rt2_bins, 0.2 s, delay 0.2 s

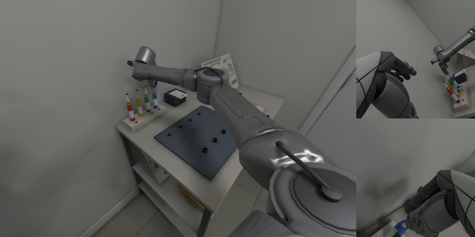R 890 -347 192, 14 1 -99, 68 -73 9, 5, tips 16 38 134, 26 59 135, 7 59 135, -11 46 60. L 561 226 369, 42 -51 -75, -44 61 -66, 104, tips 9 10 133, 25 -112 135, 6 -113 135, -11 -113 131. Base. Head -32 37. Camera 130 -46 554, 67 -42 -61, -53 -85 0

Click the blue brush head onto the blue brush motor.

0 128 128 124 128 129 128 255 128 128 128 128 128 128 128 128 128 128 128 128 128 128 128 128 128 128 0 128 128 128 128 128 128 128 128 128 128 128 128 128 128 128 128 128
